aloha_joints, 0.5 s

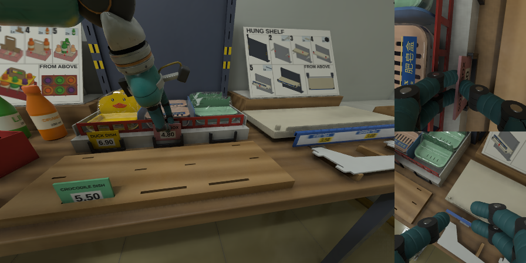R joints 8 96 44 113 -70 83 -92, 433 -370 291, 46 32 -83, 57 -82 0, 23, tips 0 -20 145, 12 19 146, -12 20 146. L joints 89 47 -68 114 -123 78 -91, 505 26 43, 39 -19 -90, -92 -7 -39, 0, tips 0 7 145, 12 -8 147, -12 -8 146. Torso joints 430. Base. Head -7 26. Camera 193 -12 174, 89 -12 -44, -13 -99 0
[1.559, 0.822, -1.195, 1.991, -2.142, 1.355, -1.585, 0.00, 0.000, 0.007, 0.145, 0.012, -0.008, 0.147, -0.012, -0.008, 0.146, 0.139, 1.669, 0.775, 1.972, -1.224, 1.441, -1.613, 0.18, 0.000, -0.020, 0.145, 0.012, 0.019, 0.146, -0.012, 0.020, 0.146, 0.430, 0.000, 0.000, 0.000, -0.129, 0.455]

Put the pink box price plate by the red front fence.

[1.510, 0.812, -1.279, 2.111, -2.481, 1.382, -1.449, 0.00, 0.000, -0.012, 0.135, 0.012, 0.013, 0.137, -0.012, 0.008, 0.138, 0.138, 1.671, 0.772, 1.970, -1.223, 1.439, -1.614, 0.19, 0.000, -0.021, 0.145, 0.012, 0.020, 0.146, -0.012, 0.020, 0.146, 0.430, 0.000, 0.000, 0.000, -0.128, 0.455]
